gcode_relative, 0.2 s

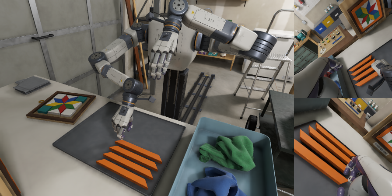R 606 6 49, 0 0 -100, 100 3 0, 19, tips 17 23 106, 17 70 108, 6 43 74, -10 40 66, -21 39 60. L 525 112 359, 0 0 -100, -100 0 0, 96, tips 15 12 123, 21 -106 124, 4 -106 125, -13 -107 122, -28 -104 102. Base. Camera 1102 347 608, -77 -37 -52, -45 89 3

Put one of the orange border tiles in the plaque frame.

T1 G91 G1 X11.6 Y41.0 Z-5.7 A0.4 B0.0 C-1.1 S18.8
